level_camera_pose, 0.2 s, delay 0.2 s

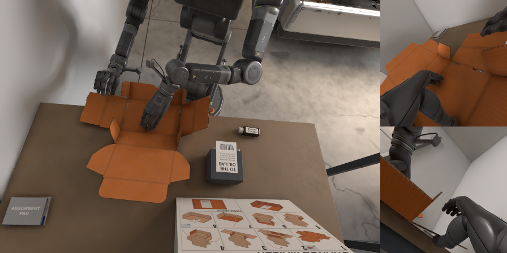R -257 726 455, -11 24 -97, 6 -97 -25, 65, tips 15 6 124, 21 86 125, 4 87 125, -13 87 122, -27 88 110. L -79 754 392, -12 99 2, 53 5 85, 96, tips 15 12 122, 21 -105 125, 4 -105 125, -13 -105 122, -28 -103 103. Base. Camera 1570, 9 90 42, 99 -10 0
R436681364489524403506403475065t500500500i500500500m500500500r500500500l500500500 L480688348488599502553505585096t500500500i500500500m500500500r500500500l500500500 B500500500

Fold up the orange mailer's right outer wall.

R444663363484523404528408473064t500502500l500501500 L480692349489599504553503585087t504494501m500499501
